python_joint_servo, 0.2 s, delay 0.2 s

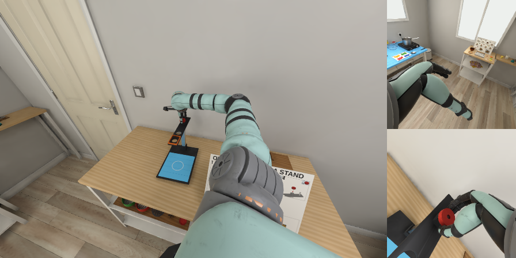R joints 35 88 -44 81 79 -83 104, 437 -640 276, 0 0 -100, 37 -93 0, 40, tips 12 13 104, 18 65 105, 3 65 106. L joints 10 144 11 121 -97 56 -58, 432 300 602, 64 -40 -65, -43 -89 13, 81, tips 13 10 103, 18 -89 104, 3 -89 105. Torso joints 427. Base. Head -60 37. Camera 36 -77 724, 40 -69 -60, -87 -50 0
right.servo_j([0.612, 1.531, -0.762, 1.406, 1.383, -1.445, 1.810])
right.gripper.move(0.040)
right.move_thumb(0.012, 0.013, 0.104)
right.move_index(0.018, 0.065, 0.105)
right.move_middle(0.003, 0.065, 0.106)
left.servo_j([0.172, 2.509, 0.191, 2.107, -1.701, 0.981, -1.011])
left.gripper.move(0.081)
left.move_thumb(0.013, 0.010, 0.103)
left.move_index(0.018, -0.089, 0.104)
left.move_middle(0.003, -0.089, 0.105)
torso.move(0.427)
base.move(0.000, 0.000, 0.000)
head.move(-1.049, 0.646)

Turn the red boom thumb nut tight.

right.servo_j([0.626, 1.519, -0.766, 1.393, 1.390, -1.477, 1.843])
right.gripper.move(0.016)
right.move_thumb(0.013, 0.019, 0.104)
right.move_index(0.018, 0.058, 0.105)
right.move_middle(0.003, 0.057, 0.106)
